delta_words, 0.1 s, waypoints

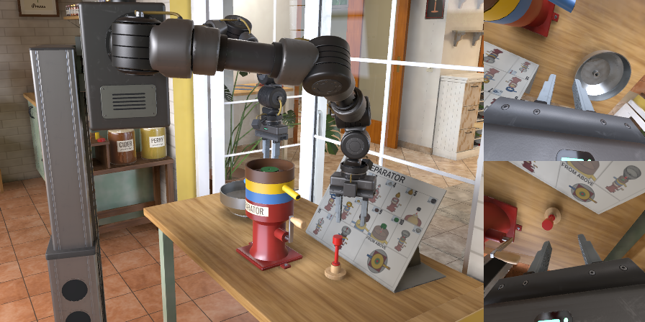R 288 492 1156, 0 100 0, 91 0 -41, 52. L 96 427 1514, 0 100 0, -63 0 78, 34. Base. Camera 678, 0 28 96, 100 0 0

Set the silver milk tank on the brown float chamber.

R right 0 L right 3 down 45 away 39 cw 2 B500500500
